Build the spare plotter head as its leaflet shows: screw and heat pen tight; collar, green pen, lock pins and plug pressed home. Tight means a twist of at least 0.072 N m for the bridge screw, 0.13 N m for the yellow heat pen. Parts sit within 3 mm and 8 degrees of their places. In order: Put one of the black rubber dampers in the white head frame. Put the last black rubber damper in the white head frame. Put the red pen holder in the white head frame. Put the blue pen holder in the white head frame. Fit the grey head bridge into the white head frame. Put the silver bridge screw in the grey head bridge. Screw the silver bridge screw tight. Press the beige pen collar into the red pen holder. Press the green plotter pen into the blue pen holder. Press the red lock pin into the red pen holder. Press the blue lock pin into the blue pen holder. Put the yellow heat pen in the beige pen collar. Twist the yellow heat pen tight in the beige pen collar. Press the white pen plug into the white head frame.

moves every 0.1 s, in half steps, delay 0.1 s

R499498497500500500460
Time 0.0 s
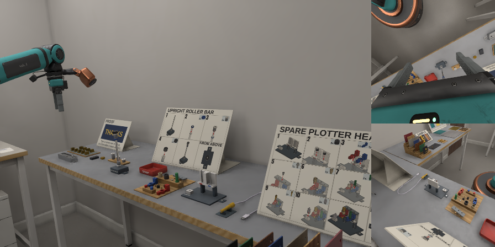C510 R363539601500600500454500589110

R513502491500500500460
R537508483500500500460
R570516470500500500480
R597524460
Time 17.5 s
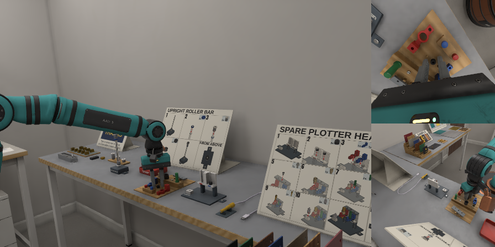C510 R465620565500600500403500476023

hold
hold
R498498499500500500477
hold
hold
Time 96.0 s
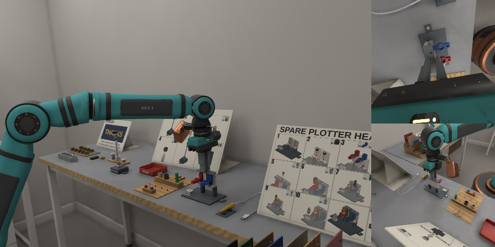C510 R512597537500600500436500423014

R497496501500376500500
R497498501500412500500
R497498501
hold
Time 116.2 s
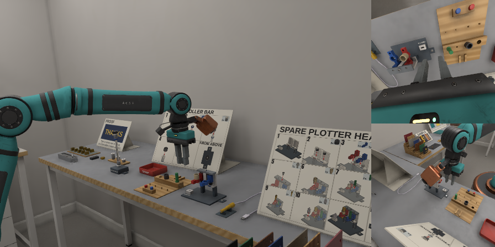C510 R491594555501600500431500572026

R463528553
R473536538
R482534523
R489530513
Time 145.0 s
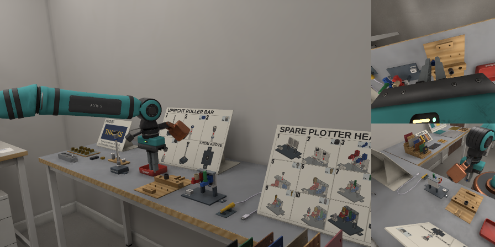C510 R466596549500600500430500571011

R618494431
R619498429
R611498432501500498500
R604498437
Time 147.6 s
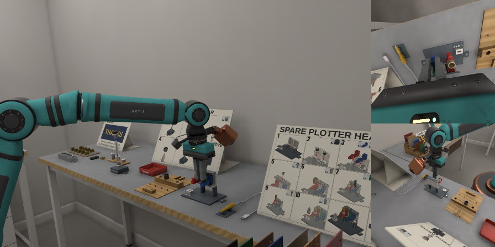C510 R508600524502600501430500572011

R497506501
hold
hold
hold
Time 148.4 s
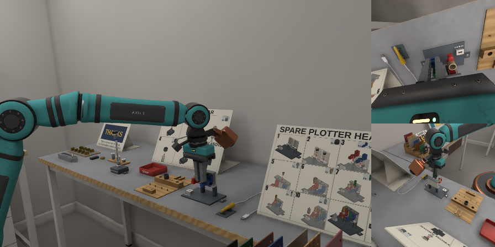C510 R508602524502600501430500572011

R497510501500500500500
R497512501
R498512499
hold
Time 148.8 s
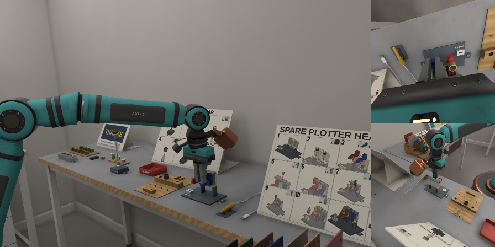C510 R508603525502600502430500572011

R496506498500500500500
hold
R496500498
R496496498
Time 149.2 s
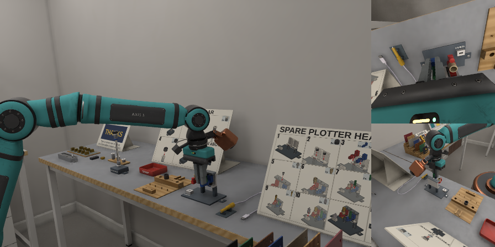C510 R508604525503600502430500572011

R496492498
R498490499
R498488499
R497488501
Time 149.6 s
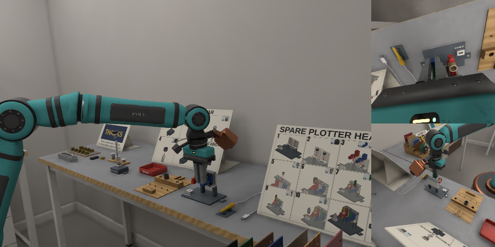C510 R508603524502600502430500572011

hold
hold
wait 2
R497500501
R495502502
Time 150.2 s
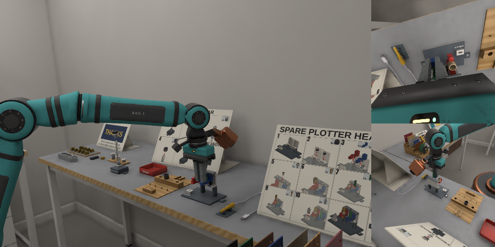C510 R508602524502600502430500572011

R495504502
R495504502
R497502501
hold
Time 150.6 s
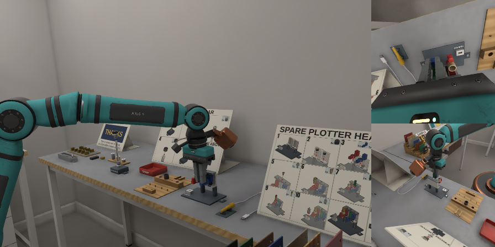C510 R507603525502600502430500572011

hold
hold
R498496499500500500517
hold
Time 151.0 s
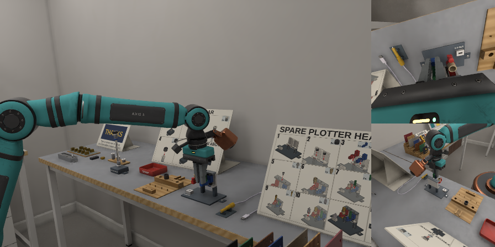C510 R507604525502600502430500572011

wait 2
R497496501
R497494501
R497482501
R498464499
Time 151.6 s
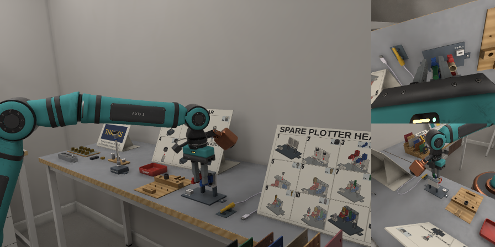C510 R507603525502600502430500572028

R506452492496500503500
R520452481490500511500
R537464469482500518500
R551480458474500525500
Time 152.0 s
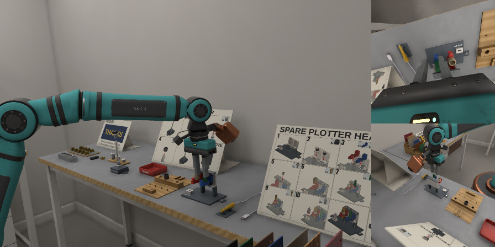C510 R509596523499600499430500571028

R558490450470500530500
R559496447468502533500
R555500451468502533500
R546506456469500532500
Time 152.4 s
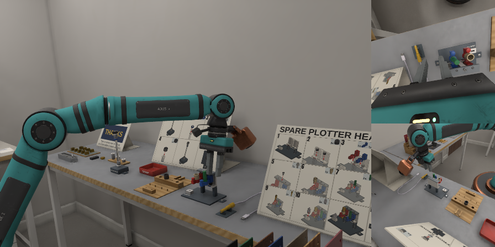C510 R521595513479596481431499572028

R538516463471500528500
R534526466475500524500
R531540473482500518500
R528554478
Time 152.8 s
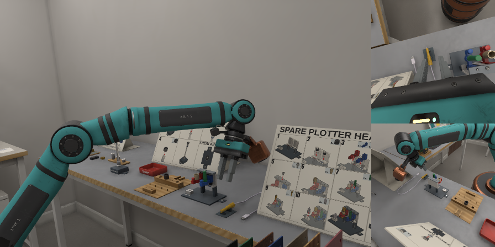C510 R527599507465588467431499572028

R520560485
R511556492
R504548495
R500536500
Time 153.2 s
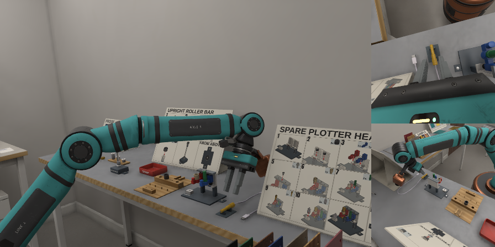C510 R530608505463587466431499572028

R498522499
R497512501
R497506501
hold
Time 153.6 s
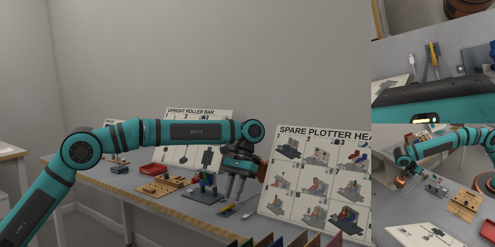C510 R530613505464587466431499572028

hold
R497498501
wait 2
R497508501
R496520503498500499500
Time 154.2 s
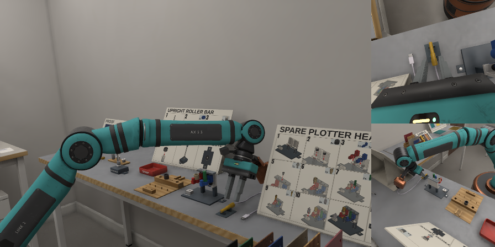C510 R531613505464587466431499572028

R496528503
R496528503
R497522501
R498516499
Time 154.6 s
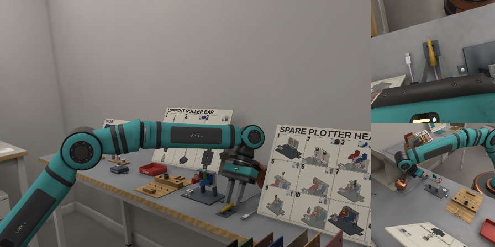C510 R530618505464586465431500572028

R498508499
hold
R497498501
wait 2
R497498501500500500472
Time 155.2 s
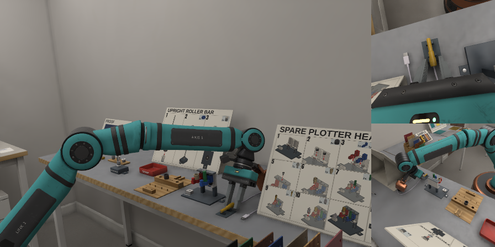C510 R530620505464586465431500572028

hold
hold
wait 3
R499484502505500494500
R500470504512500488500
